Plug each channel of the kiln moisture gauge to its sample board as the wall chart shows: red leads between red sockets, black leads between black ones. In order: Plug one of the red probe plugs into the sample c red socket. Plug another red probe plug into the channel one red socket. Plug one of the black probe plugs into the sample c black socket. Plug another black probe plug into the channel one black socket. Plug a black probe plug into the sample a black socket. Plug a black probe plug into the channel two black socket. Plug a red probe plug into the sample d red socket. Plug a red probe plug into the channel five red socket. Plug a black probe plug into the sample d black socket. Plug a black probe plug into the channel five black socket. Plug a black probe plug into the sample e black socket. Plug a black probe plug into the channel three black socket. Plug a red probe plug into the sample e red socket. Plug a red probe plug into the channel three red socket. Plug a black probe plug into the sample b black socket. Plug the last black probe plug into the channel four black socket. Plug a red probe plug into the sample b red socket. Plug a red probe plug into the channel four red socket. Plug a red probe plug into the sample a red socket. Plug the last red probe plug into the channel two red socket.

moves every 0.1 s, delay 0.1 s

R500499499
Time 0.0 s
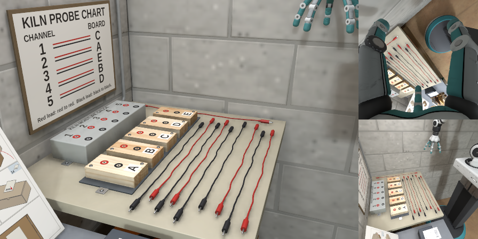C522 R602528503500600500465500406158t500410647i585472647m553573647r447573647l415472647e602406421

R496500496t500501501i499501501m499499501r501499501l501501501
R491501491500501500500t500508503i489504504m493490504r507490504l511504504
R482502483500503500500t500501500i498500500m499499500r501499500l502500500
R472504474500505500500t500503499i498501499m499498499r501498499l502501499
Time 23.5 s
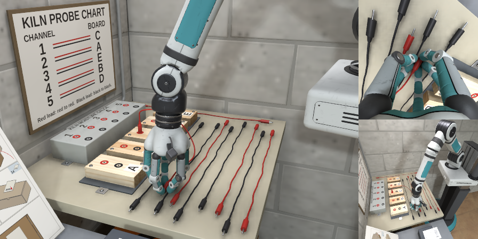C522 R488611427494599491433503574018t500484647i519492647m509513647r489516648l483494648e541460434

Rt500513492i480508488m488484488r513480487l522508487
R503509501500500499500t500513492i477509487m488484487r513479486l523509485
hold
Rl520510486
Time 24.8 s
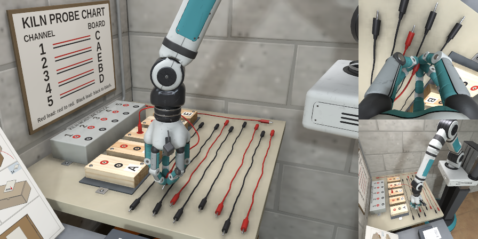C522 R488604429498600498443501582008t500489644i513495644m506508644r495513645l489493646e545455433

R497486505503529498500
R496495504501533499500
R496500504500535500500
R496500504500535500500
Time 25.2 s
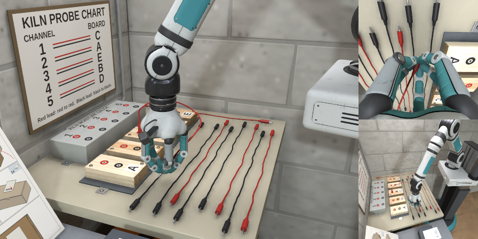C522 R487601430500600500480500598007t500489644i513495644m506508644r495513645l489493646e546454433

R496500504500535500500
R496500504500535500500
R496499504500535500500
R496500505500533501500
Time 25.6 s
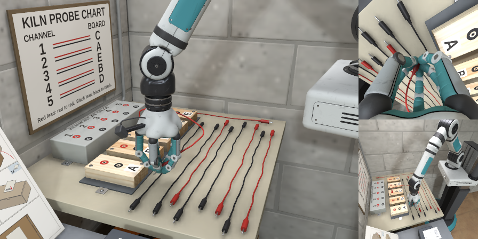C522 R484601432501600500533500594007t500489644i513495644m506508644r495513645l489493646e545456434

R492502506500526501500
R489504506500518500500
R488505505500509500500
R489503505
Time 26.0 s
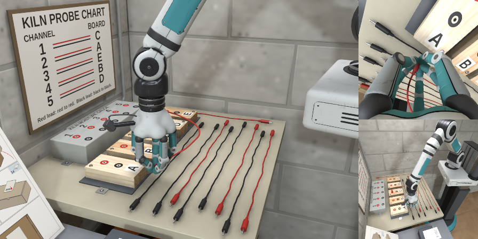C522 R480602434500600500563500577007t500489644i513495644m506508644r495513645l489493646e542458435

R491499505
R493496504
R493496503
R491495504
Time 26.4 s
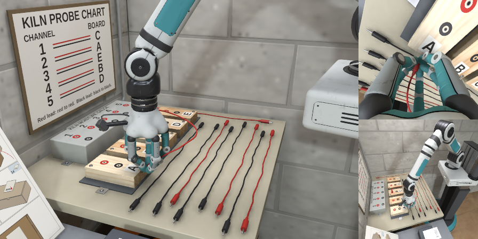C522 R476602436501600500564500577007t500489644i512496643m506508644r495512645l489493646e540461436

R492495504
R496496502t500506496i495502496m493492493r504488493l513508491
R499494501t500508496i492503495m492490492r506486492l516509490
R500489501t500510494i490504493m491488490r507484489l518509488
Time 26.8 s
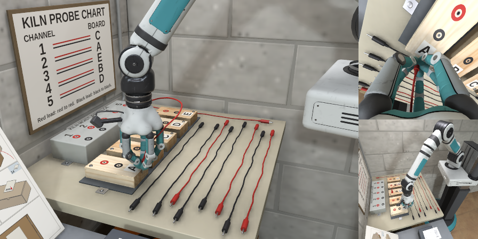C522 R473601437501600500564500577006t500489644i510496642m506508644r496512645l489493646e540461437

R496479504500495500500t500511493i488505492m489486488r508482488l520510486
R490471508500489500500t500512493
R481469515500481499500t500509495i491504494m491489491r506484490l517509488
R473473520500473498500t500507496i494502496m493491493r504487493l514508491
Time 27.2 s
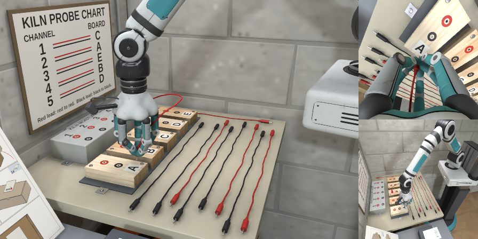C522 R468590441501600500550499587006t500490644i510496642m506507644r497512644l489493646e543458438

R467483524500468497500i493503496m492490493r505486492l515508490
R466494526500465497500t500509494i491504494m490489491r506484490l517509488
R465499527500464497500t500511493i488504492m489487489r507482488l519509486
R465499526501464498500i488505491m489486488r508482487l520510485
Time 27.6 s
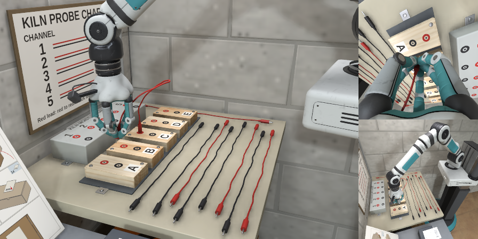C522 R453586452505600502501498600006t500490644i510496642m507507644r497512645l489494646e535467443

R465498526502465498500l520510486
R465499526502465498500t500511493
R465499526502464499500
R466500526502464499500
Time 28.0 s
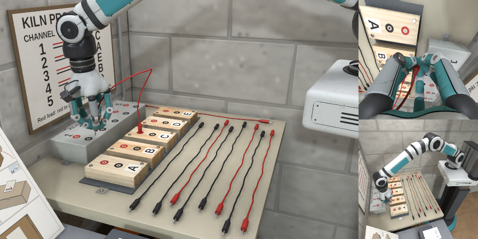C522 R437586463507600507449497586006t500490644i510496642m507507644r497512644l489494646e526483447

R469500524502467499500
R473502520502472500500
R482503514502481501500
R492504507501490501500
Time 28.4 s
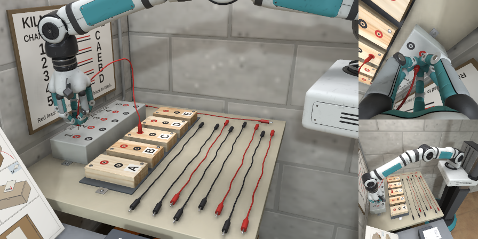C522 R425587472504599512420496560006t500490644i509496642m507507644r497512644l489494646e521498449

R498501503t500509495i491504495m490489491r505484491l517508489
Rt500507496i494503497m492492493r504487493l514507491
hold
Ri494503496
